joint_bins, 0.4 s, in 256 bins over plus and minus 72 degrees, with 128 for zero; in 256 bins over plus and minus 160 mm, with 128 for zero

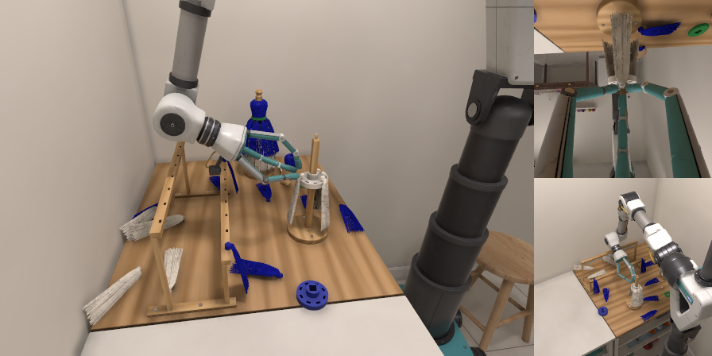R joints -22 102 -71 84 -5 78 -62, 53 -468 188, -17 87 -47, -87 9 48, 13, tips 0 -16 198, 12 6 198, -9 4 197. Torso joints 534. Base. Camera 683 -514 518, -87 -3 -49, -4 100 1

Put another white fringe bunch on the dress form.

125 143 113 126 150 123 127 39 128 127 128 130 130 129 124 131 129 128 128 128 128
